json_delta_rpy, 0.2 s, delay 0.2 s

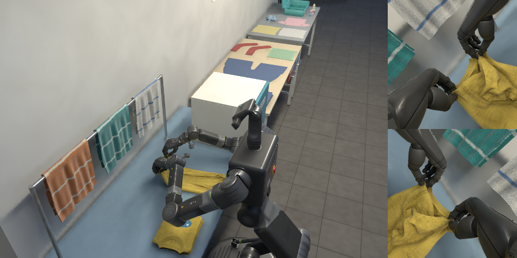R 564 -156 112, 28 9 -96, 78 55 28, 0, tips 15 50 120, 22 57 125, 4 57 125, -13 52 122, -27 54 109. L 544 -17 113, 29 -2 -96, -90 34 -28, 0, tips 16 -45 122, 21 -58 126, 5 -54 124, -12 -50 122, -27 -52 110. Base. Camera -251 1216 1439, 34 -74 -58, -91 -41 -2

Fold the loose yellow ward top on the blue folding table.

{"right": {"position": {"x": -3.4, "y": -1.0, "z": 2.0}}, "left": {"position": {"x": -3.4, "y": -1.0, "z": 2.1}, "rotation": {"roll": 0.0, "pitch": -0.1, "yaw": 0.0}}, "base": {"forward": -44.3, "left": -5.3, "turn_left": 0.1}}
